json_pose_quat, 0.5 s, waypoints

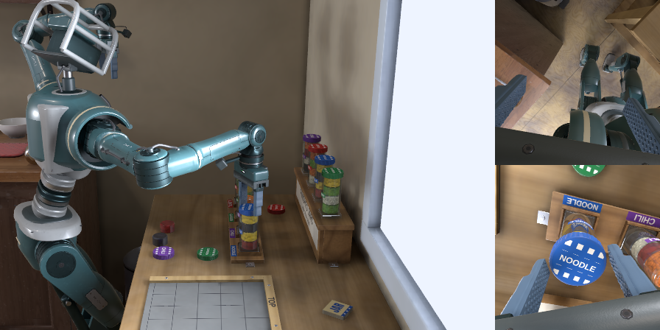R 369 -502 147, 1 1 -100, 3 100 1, 67. L 240 258 414, 0 0 -100, 0 -100 0, 110. Base. Camera -446 -1796 761, 50 81 -31, 85 -52 2
{"right": {"position": [0.369, -0.502, 0.147], "rotation": [0.005, 0.015, 1.000, 0.005], "gripper": 0.067}, "left": {"position": [0.240, 0.258, 0.414], "rotation": [0.000, -1.000, 0.000, 0.000], "gripper": 0.110}, "base": [0.000, 0.000, 0.000]}

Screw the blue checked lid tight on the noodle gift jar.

{"right": {"position": [0.368, -0.502, 0.147], "rotation": [0.005, 0.114, 0.993, 0.004], "gripper": 0.048}}
